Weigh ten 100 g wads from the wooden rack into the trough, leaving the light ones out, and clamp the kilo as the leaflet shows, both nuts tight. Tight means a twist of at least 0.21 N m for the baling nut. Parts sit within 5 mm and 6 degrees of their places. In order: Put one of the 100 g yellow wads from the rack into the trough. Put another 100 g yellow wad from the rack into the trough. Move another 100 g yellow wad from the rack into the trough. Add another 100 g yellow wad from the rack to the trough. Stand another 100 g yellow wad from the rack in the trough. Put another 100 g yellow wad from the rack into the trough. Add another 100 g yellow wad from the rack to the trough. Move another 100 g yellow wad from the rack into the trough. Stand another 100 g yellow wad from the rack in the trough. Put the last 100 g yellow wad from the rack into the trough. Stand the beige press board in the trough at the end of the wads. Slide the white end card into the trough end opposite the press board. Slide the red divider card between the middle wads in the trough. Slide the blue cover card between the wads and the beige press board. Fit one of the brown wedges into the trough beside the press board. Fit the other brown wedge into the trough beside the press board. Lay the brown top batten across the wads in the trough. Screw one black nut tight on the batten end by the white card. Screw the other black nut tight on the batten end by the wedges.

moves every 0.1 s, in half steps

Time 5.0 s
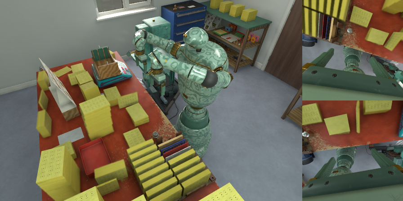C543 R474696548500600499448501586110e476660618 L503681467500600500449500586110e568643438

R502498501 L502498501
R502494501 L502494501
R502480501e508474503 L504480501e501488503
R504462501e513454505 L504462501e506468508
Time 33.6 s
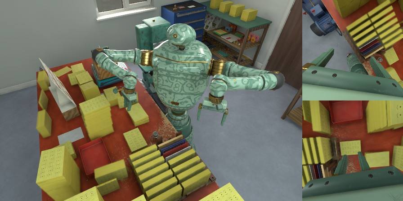C543 R453711457480597486444500583032e414645509 L570691408492597478406500534110e649644433

B519529547
B517525540
B514521533
B510515525
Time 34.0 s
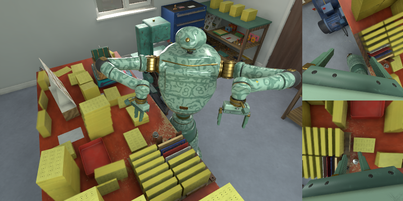C543 R474711432482597484432500574032e425645482 L596691400495597476402500520110e668644435

B507510516
B504505507
hold
hold
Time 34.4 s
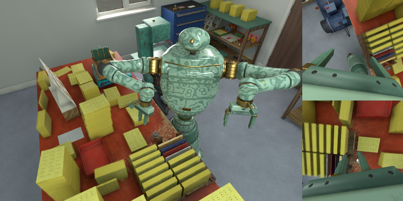C543 R479711427482597483430500572032e428645476 L602691399496597476401500517110e672644436

hold
hold
R503534480504508495506
R503570461508518490500
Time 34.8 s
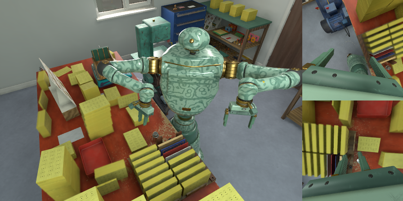C543 R478714426484597484432500573037e429647474 L602690399496597476401500517110e672644436

R504584453509522486500
R506582453507520486500
R506582453507520486500
R506582453507522486500
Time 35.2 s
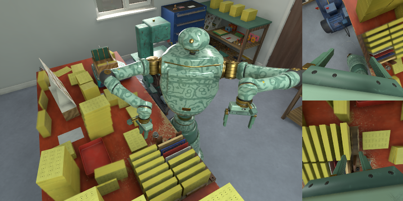C543 R479732415492599493445501583038e432656465 L602690399496597476401500517110e672644436

R506582453507522486500
R505578455506518487500
R503548472503510492500
R501516490501504498500
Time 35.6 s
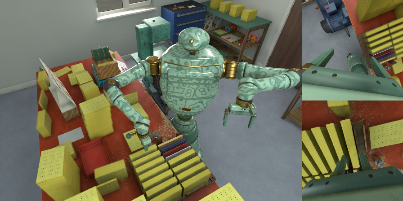C543 R480747407500600500456500590038e437665458 L601691399496597476401500517110e672644436

R500500500
hold
hold
hold
R500500500
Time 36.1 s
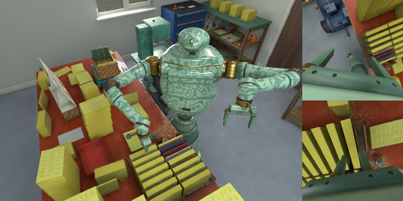C543 R480747407499600499456500590038e437665458 L602691399496597476401500517110e672644436

hold
hold
R501538503
R503572503
R502574505
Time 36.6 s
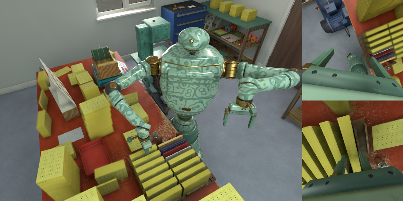C543 R481757407499600500456500590038e438669457 L602691399496597476401500517110e672644436

R501552503
R499526502498500499500
R499508502
hold
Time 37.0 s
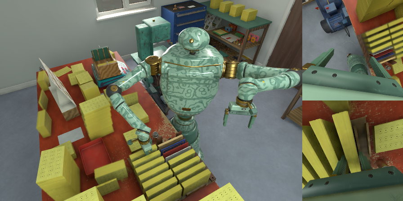C543 R480762407499600499456501590038e439673456 L602690399496597476401500517110e672644436

R502500501500500500483
hold
hold
hold
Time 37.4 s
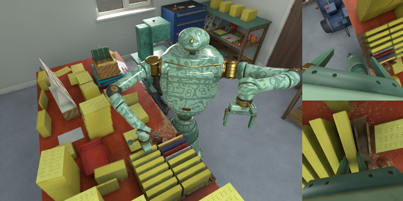C543 R481762407499600499456500590024e439673456 L602691399496597476401500517110e672644436

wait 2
R500494500
R500472500
R500446500
R500426500
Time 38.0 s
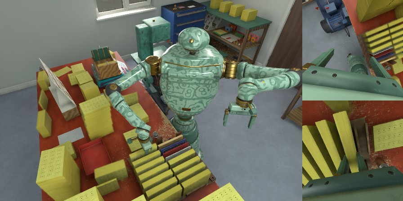C543 R481756407500600499456501590024e438670457 L601691399496597476401500517110e672644436

R499418502
R500406500
R500394500
R499390502
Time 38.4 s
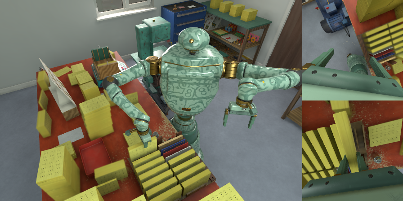C543 R481737407500600499456501590024e435660460 L601691399496597476401500517110e672644436

R499392508
R499398521499492502500
R499404534499484504500
R496408543499480504500
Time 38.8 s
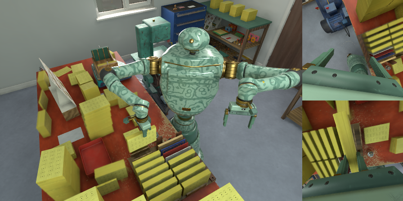C543 R480715411499600498451501587024e433649466 L602691399496597476401500517110e672644436

R496412549499478504500
R495414551499478504500
R498414550498478506500
R498414550498478506500
